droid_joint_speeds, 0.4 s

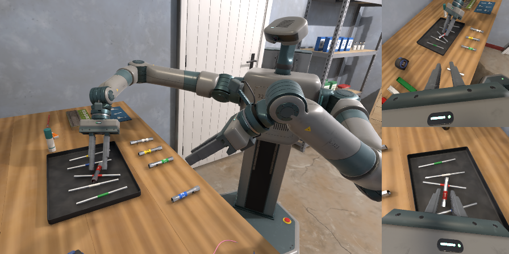R joints -40 97 37 102 -75 49 -17, 611 -523 23, 54 30 -79, 49 -87 0, 32. L joints 83 8 -53 84 92 -81 163, 631 -162 184, 0 -71 -70, -100 0 0, 28. Torso joints 550. Camera 1106 14 509, -84 -33 -43, -39 92 4

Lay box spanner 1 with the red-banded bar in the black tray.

[0.11, -0.04, 0.04, 0.01, 0.00, 0.15, 0.02, 0.75, 0.00, 0.00, 0.00, 0.00, 0.00, 0.00, 0.00, 0.78, 0.000]
